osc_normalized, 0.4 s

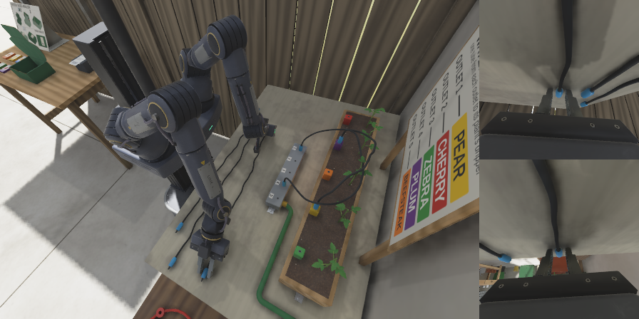R 463 -433 16, 8 -70 -71, 99 11 1, 25. L 388 203 16, -8 70 -71, -99 -12 0, 24. Base. Camera 679 -437 769, -35 46 -81, 87 48 -10

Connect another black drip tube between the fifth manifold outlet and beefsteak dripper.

[-0.002, -0.002, -0.001, -0.006, 0.006, 0.006, 1.00, 0.005, 0.002, 0.001, 0.000, 0.000, 0.000, 0.98, 0.000, 0.000, 0.000]
